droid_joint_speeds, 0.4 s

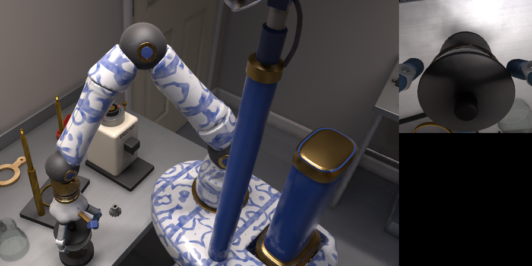R joints -34 35 27 119 -31 33 21, 280 335 110, 1 0 -100, 46 89 0, 96, tips 0 -57 146, 48 29 146, -47 28 147. Torso joints 580. Base. Camera -325 655 1073, 44 -60 -67, -74 -67 11

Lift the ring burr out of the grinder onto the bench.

[0.30, -0.47, 0.18, 0.25, 0.26, -0.03, -0.13, 0.25, 0.000, 0.000, 0.000, 0.003, 0.001, 0.000, -0.003, 0.002, 0.000, 0.000, 0.000, 0.000, 0.000]
